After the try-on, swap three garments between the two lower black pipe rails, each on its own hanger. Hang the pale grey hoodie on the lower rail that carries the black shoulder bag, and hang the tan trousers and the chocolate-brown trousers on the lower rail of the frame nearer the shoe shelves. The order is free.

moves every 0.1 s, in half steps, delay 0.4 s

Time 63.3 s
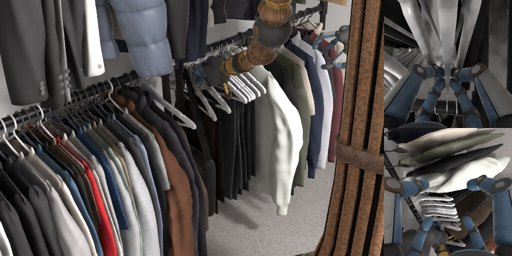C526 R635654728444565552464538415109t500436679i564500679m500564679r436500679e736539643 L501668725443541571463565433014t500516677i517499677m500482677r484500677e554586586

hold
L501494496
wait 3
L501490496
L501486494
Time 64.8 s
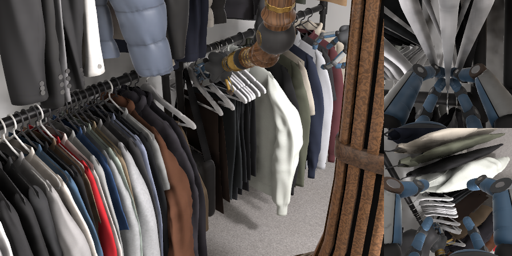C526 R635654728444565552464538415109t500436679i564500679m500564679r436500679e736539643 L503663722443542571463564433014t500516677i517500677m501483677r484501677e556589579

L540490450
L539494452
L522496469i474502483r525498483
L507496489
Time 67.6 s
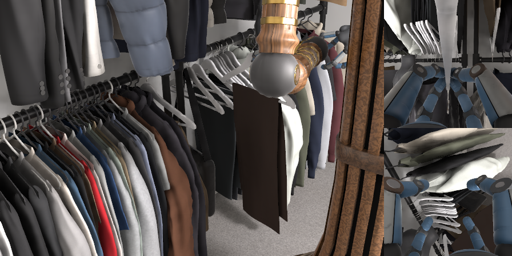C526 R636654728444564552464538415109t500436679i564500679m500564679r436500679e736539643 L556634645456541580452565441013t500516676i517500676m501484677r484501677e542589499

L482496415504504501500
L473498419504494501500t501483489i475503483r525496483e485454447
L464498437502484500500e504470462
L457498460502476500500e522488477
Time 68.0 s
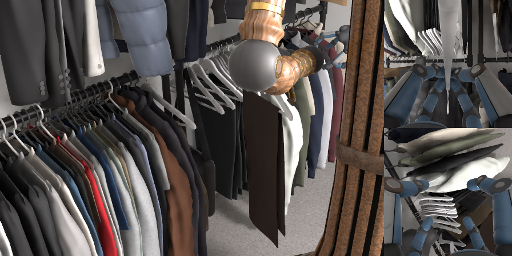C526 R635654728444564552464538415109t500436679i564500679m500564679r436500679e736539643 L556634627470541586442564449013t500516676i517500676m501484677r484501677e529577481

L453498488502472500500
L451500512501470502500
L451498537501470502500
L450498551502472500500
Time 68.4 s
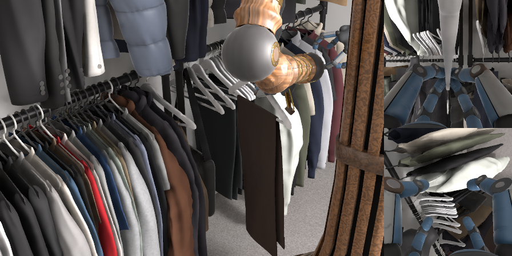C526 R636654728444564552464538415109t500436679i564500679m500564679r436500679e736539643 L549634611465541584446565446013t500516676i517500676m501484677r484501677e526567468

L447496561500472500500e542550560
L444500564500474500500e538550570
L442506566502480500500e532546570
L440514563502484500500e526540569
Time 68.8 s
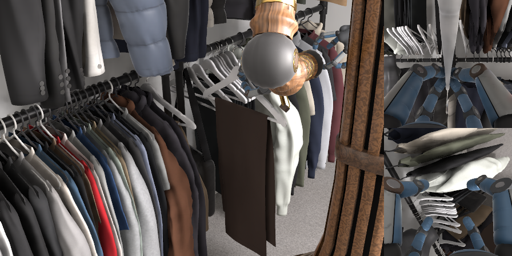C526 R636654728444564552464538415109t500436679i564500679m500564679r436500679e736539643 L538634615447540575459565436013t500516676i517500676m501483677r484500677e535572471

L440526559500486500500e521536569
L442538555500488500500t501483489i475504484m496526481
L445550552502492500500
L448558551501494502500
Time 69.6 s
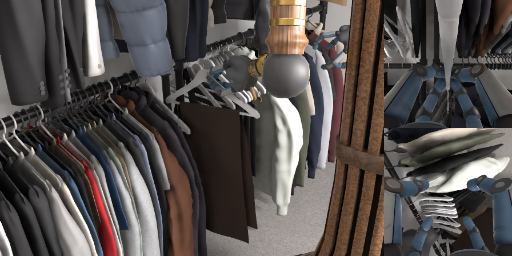C526 R636654728444565552464538415109t500436679i564500679m500564679r436500679e736539643 L514644642430541559477565428013t500516676i517500676m500484677r484501677e549590500

L444512548
L447502546
L449496545t501483489m497526482r526494482
L450496543
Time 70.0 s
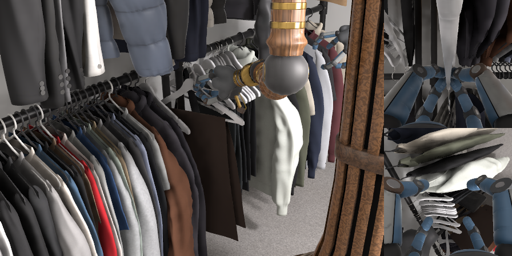C526 R635654728444565552464538415109t500436679i564500679m500564679r436500679e736539643 L500657656428540557479565427013t500516676i517499676m500484677r484501677e551594515

L452496543
L455494540
L473494524t501483490i476506485
hold
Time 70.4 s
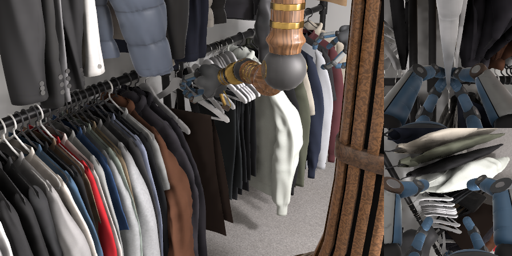C526 R635654728444565552464538415109t500436679i564500679m500564679r436500679e736539643 L487658667428541557479565427013t500516676i517499676m500484677r484501677e553596528

hold
hold
L483490508
L468488521
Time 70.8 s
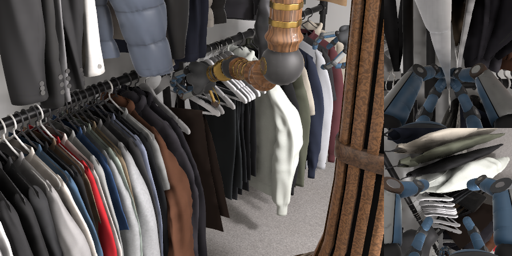C526 R635654728444565552464538415109t500436679i564500679m500564679r436500679e736539643 L480658674428541556479565427012t500516676i516499676m500484677r484501677e554597538

L465494522t501483490i476507485m498526482r527493482
L470502519
L476510514
L481512510
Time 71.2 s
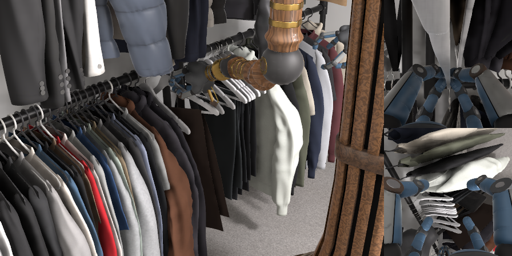C526 R636654728444565552464538415109t500436679i564500679m500564679r436500679e736539643 L477657676429541557479565427012t500516676i517499676m500484677r484501677e554597539

L483514508t501484490i476508485r528493480
L486516507
L488516507
L490518506
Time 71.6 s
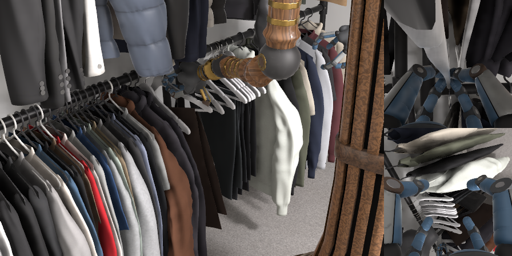C526 R635654728444565552464538415109t500436679i564500679m500564679r436500679e736539643 L472659681429541556479565427012t500515676i516499676m500484677r484501678e553596547

L493514502
L496508501
L490506506
L485508509
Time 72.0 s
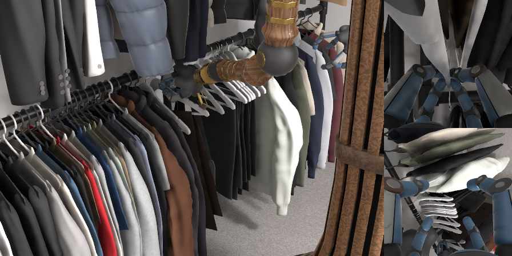C526 R635654728444565552464538415109t500436679i564500679m500564679r436500679e736539643 L468664683428541557479565427012t500515676i517499676m500484677r484501678e553596553

L488506507i476510485r528492480
L496502501
hold
hold
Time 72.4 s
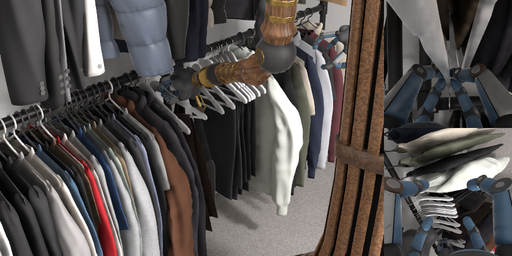C526 R636654728444565552464538415109t500436679i564500679m500564679r436500679e736539643 L466667685428541557479565427012t500515676i517499676m500484677r484501677e553595557

L501496496501500502500
hold
hold
hold
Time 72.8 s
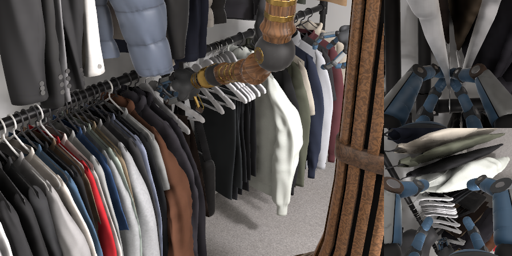C526 R635654728444565552464538415109t500436679i564500679m500564679r436500679e736539643 L465668686428540557479565427012t500515676i517499676m500484677r484501677e552595559

L501496496501500502500i475510484r528490480
hold
hold
hold
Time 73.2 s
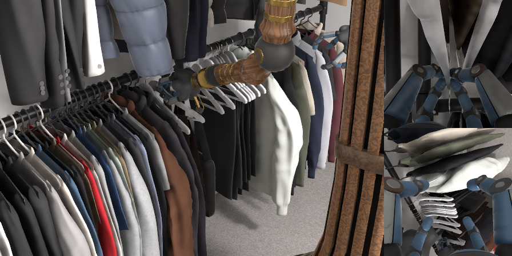C526 R635654728444565552464538415109t500436679i564500679m500564679r436500679e736539643 L465667686428539557479566428012t500515676i517499677m500484677r484501677e552595559

Lt501485491i476508485m497524484r527493481
L500498498498500500500t500493496i488504494m498512493r513496492
Lt500501500i499500500m500501500r500499500
Li501500500m500499500r499500500
Lt500501500i502500500m500498500r499499500
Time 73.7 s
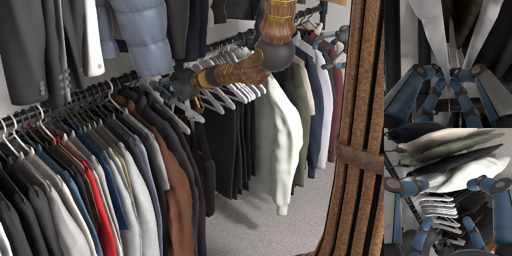C526 R635654728444565552464538415109t500436679i564500679m500564679r436500679e736539643 L465667686427539557479566428012t500515676i517499677m500484677r484501677e552595559

Lt500501499i502501499m500498499r499499499
Lt500502499i502501499m499498499r498499499
L499498496t500502499r497499499
Li502502500m499498500r497498500
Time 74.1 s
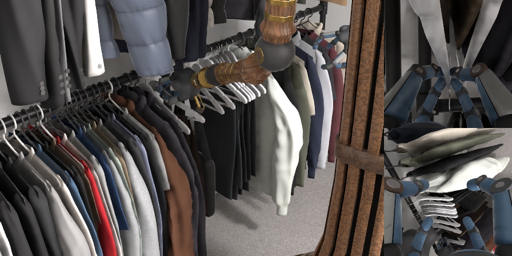C526 R636654728444565552464538415109t500436679i564500679m500564679r436500679e736539643 L465667686428540556479565427016t500518677i519498677m501482678r482502678e552595559

L506496491498502500500m500499500
L517492484r500500501
L526486478
L530482473t500500501
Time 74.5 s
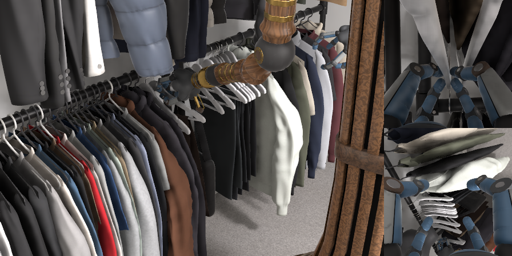C526 R635654728444565552464538415109t500436679i564500679m500564679r436500679e736539643 L465667686428540556479565427020t500519676i521498676m501480677r481502677e552595559

L535480470500500500500i499501500
L539476469
L544474464t500502501i500500501m500498501r497499500
L548476457t500504502i502500502m500497502r496499501
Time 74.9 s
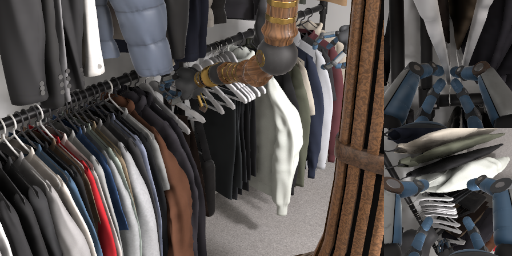C526 R635654728444565552464538415109t500436679i564500679m500564679r436500679e736539643 L468666683428540557479565427021t500520676i523499677m501479677r479501677e553596554

L550478449500500498500t500505502i503500502m499495502r495499501
L552480441497502495500t500503501i502500501m499497501r498500501
L554486435495502495500t500504501i504500501m500495501r496500501
L555490429493502494500t500501500i501500500m500499500r499500500
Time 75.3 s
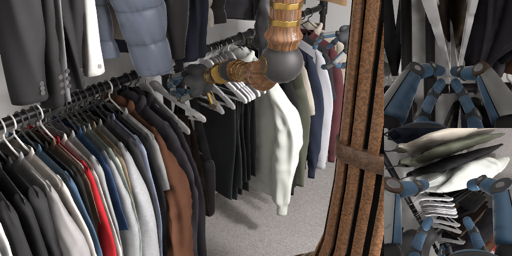C526 R635654728444565552464538415109t500436679i564500679m500564679r436500679e736539643 L479660675428541557479564426023t500521677i522500677m501479677r478501677e554597542

L554492427494504492500t500504500i504500500m500496500r496500500e489488423
L554492427494504492500t500501500i501500500m500499500r499500500
L554494425494504492500t500504500i505500500m500496500r496500500
L556494426494504492500t500501500i501500500m500499500r499500500
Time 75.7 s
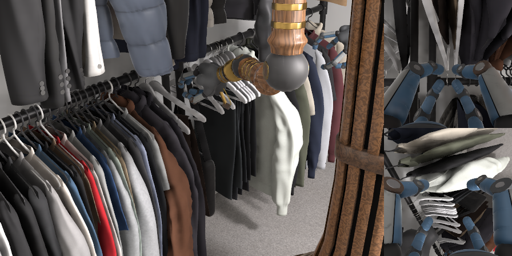C526 R635654728444565552464538415109t500436679i564500679m500564679r436500679e736539643 L491657662431545556480563425033t500526679i526500679m500474679r474500679e554596525

L556494428494502492500t500504500i504500500m500496500r496500500
L556494426494502492500t500501500i501500500m500499500r499500500e492474436
L556494426493504494500t500504500i504500500m500495500r495500500e488472435
L554494427494504492500e493472438
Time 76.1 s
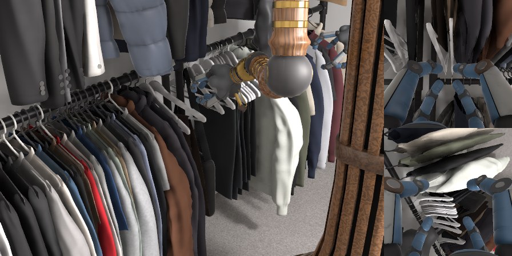C526 R635654728444564552464538415109t500436679i564500679m500564679r436500679e736539643 L504656645436553556482560422038t500529679i529500679m500471679r471500679e552592507

L537496445495502495500i503500500e497480456
L516498477
hold
L498500501
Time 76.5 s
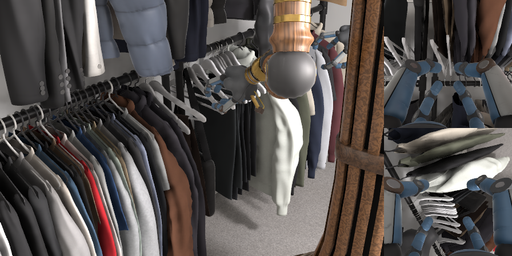C526 R636654728444564552464538415109t500436679i564500679m500564679r436500679e736539643 L517654629441559555483557420045t500532679i532500679m500468678r468500678e550586492

hold
hold
hold
L497502497
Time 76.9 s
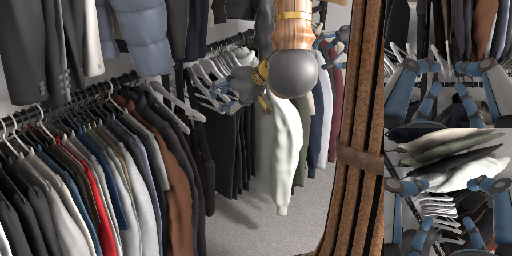C526 R636654728444564552464538415109t500436679i564500679m500564679r436500679e736539643 L520654624442561554483556419048t500534679i534500679m500466679r466500679e549584486

hold
L498502500
hold
hold
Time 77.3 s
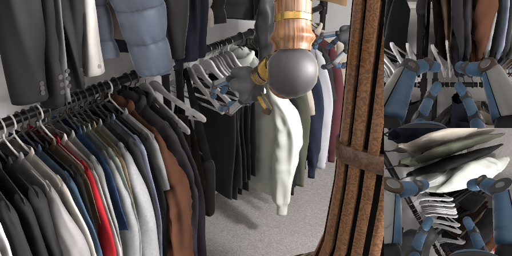C526 R636654728444565552464538415109t500436679i564500679m500564679r436500679e736539643 L520654624442561554483556419048t500534679i534500679m500466679r466500679e549584486

hold
hold
hold
hold
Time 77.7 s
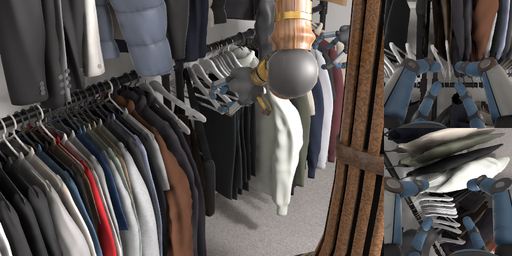C526 R636654728444565552464538415109t500436679i564500679m500564679r436500679e736539643 L520655624442561554483556419048t500534679i534500679m500466679r466500679e549584486

hold
hold
hold
hold
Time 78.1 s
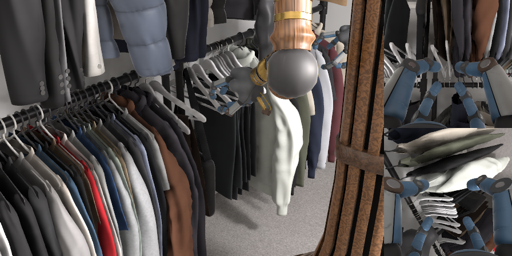C526 R636654728444564552464538415109t500436679i564500679m500564679r436500679e736539643 L520655624442561554483556419048t500534679i534500679m500466679r466500679e549584486

done
